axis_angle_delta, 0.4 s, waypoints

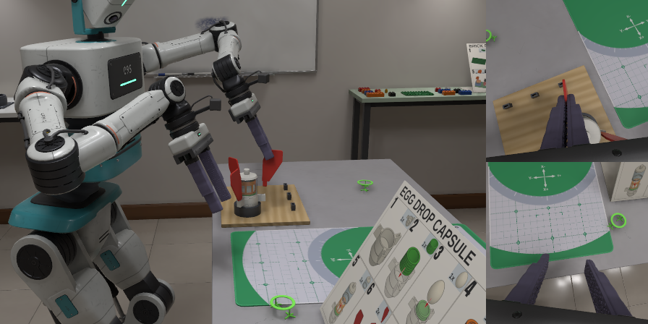R 440 -225 167, 42 -1 -91, -3 -100 0, 60. L 494 116 178, 44 1 -90, 1 -100 0, 3. Base. Camera 715 -1294 589, -20 94 -29, 98 20 -1

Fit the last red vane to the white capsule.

right position: 0.0 0.0 0.0; rotation: 0.93 -0.06 0.36 0.1
left position: -0.8 -1.2 -0.8; rotation: 0.00 -0.02 1.00 13.5; gripper: 0.0
base: 0.0 0.0 0.0
